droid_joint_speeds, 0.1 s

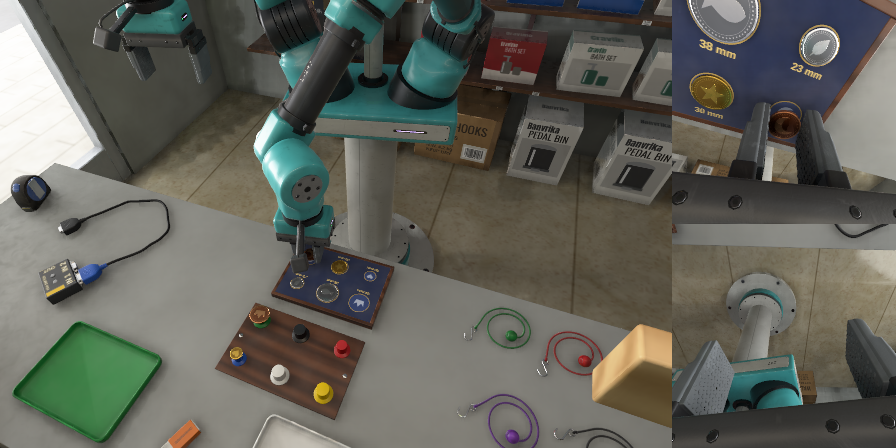R joints -13 11 114 -22 62 25, 495 -270 316, 0 0 -100, 0 -100 0, 94. L joints -27 56 97 -28 41 50, 624 -35 37, -1 1 -100, -1 -100 -1, 25. Camera 1085 135 641, -65 -16 -74, -19 98 -5

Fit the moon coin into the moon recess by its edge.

[0.00, 0.00, 0.00, 0.00, 0.00, 0.00, 0.00, 0.03, 0.04, 0.03, -0.06, -0.07, 0.04, 0.77]
